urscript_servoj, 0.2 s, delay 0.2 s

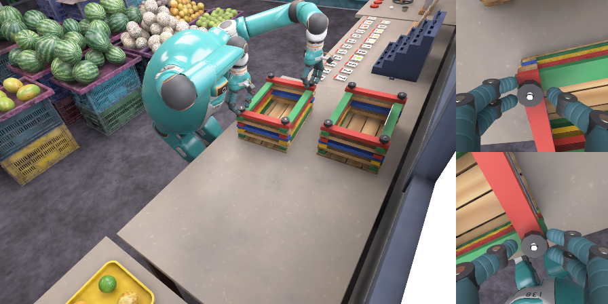R joints 138 77 -79 138 -61 86 27, 328 -147 953, 0 0 -100, -45 -89 0, 33, tips 0 -25 146, 12 25 147, -12 24 146. L joints 124 56 -71 93 -77 99 -43, 525 105 952, 0 1 -100, -34 -94 -1, 33, tips 0 26 146, 12 -25 147, -12 -24 146. Torso joints 355. Base. Camera 745 -940 1585, -39 61 -69, 89 45 -10
servoj([2.4159, 1.3511, -1.3742, 2.4046, -1.0672, 1.5050, 0.4645]) # right
rq_move(189) # right
set_thumb([0.000, -0.025, 0.146]) # right
set_index([0.012, 0.025, 0.147]) # right
set_middle([-0.012, 0.024, 0.146]) # right
servoj([2.1706, 0.9838, -1.2391, 1.6302, -1.3422, 1.7321, -0.7549]) # left
rq_move(188) # left
set_thumb([0.000, 0.026, 0.146]) # left
set_index([0.012, -0.025, 0.147]) # left
set_middle([-0.012, -0.024, 0.146]) # left
set_torso([0.355])
set_base([0.000, 0.000, 0.0000])

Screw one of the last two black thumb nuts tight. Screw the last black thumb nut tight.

servoj([2.3222, 1.3382, -1.2588, 2.4047, -1.0702, 1.5567, -0.3932]) # right
set_index([0.012, 0.024, 0.146]) # right
servoj([2.2158, 0.9964, -1.3030, 1.6308, -1.3114, 1.6932, 0.0080]) # left
set_index([0.012, -0.024, 0.146]) # left
